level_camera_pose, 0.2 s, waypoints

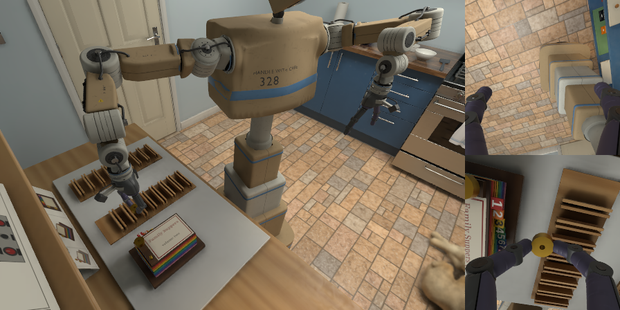R -284 647 468, 0 100 0, -82 0 57, 22, tips 0 -20 145, 0 19 146. L 499 521 761, -2 100 2, -88 -1 -47, 126, tips 0 72 146, 0 -71 147. Base. Camera 786, 2 67 74, 100 -4 0
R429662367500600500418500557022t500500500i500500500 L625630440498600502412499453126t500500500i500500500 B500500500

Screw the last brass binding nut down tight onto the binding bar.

R435660358500600501414500551007t500508497i500489496
